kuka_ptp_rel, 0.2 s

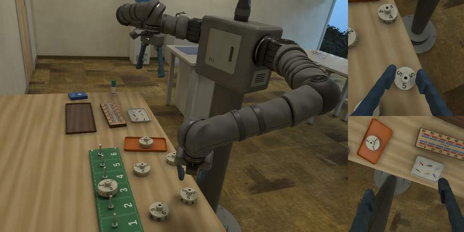R joints 95 50 -77 135 -119 124 -148, 347 -176 280, 0 0 -100, 20 -98 0, 124. L joints 88 53 -108 81 -89 98 -146, 487 308 93, -36 -34 -87, -69 73 0, 40. Camera 996 793 637, -58 -69 -44, -79 60 11

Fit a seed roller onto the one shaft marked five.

; hold
